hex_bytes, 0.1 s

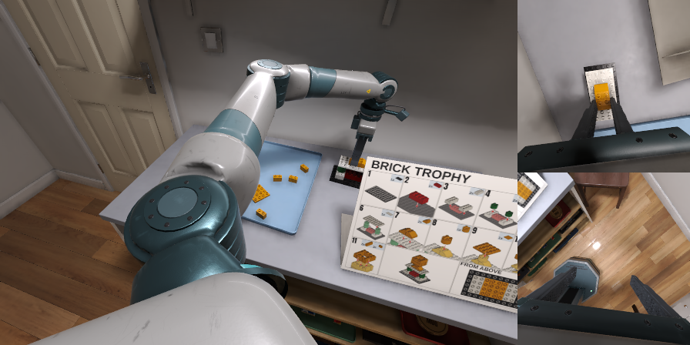R 464 349 -196, 0 100 0, 38 0 -93, 128. L 344 505 651, 0 100 0, -41 0 -91, 30. Base. Head 68 41. Camera 595, 0 66 75, 100 0 0

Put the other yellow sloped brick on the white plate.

8058008028008008000008017FD7DC800800800FF7800800800800800
